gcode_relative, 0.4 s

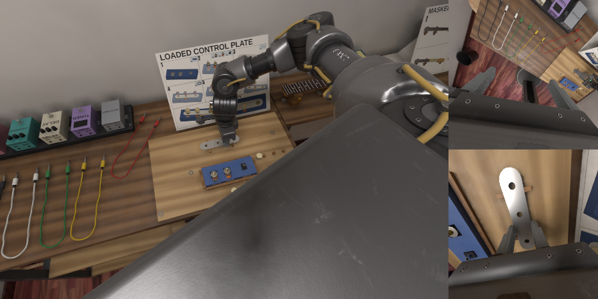R 469 -303 34, 0 0 -100, 94 -34 0, 33. L 577 261 500, 0 0 -100, 0 -100 0, 110. Head -36 60. Camera 104 -39 746, 40 -29 -87, -58 -81 0

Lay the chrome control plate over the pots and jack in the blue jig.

T1 G91 G1 X-7.9 Y3.1 Z37.4 A0.0 B0.0 C0.0 S0.0
